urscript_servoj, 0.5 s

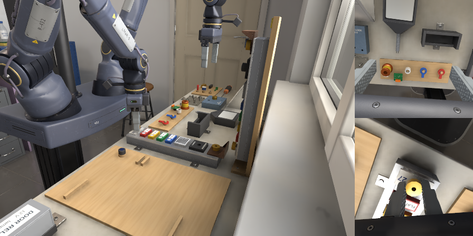R joints -9 48 33 125 -63 46 -118, 299 -16 809, 0 0 -100, -51 86 0, 22. L joints -10 19 -8 92 -19 71 9, 461 245 1003, 0 0 -100, 0 -100 0, 110. Torso joints 472. Base. Camera 721 -601 1149, -38 83 -40, 90 43 3
servoj([-0.1524, 0.8396, 0.5724, 2.1846, -1.1014, 0.8057, -2.0509]) # right
rq_move(203) # right
servoj([-0.1770, 0.3312, -0.1314, 1.6123, -0.3261, 1.2370, 0.1656]) # left
rq_move(0) # left
set_torso([0.472])
set_base([0.000, 0.000, 0.0000])

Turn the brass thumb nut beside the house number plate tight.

servoj([-0.2851, 0.7906, 0.4184, 2.1803, -0.9827, 0.7163, -1.3006]) # right
rq_move(221) # right
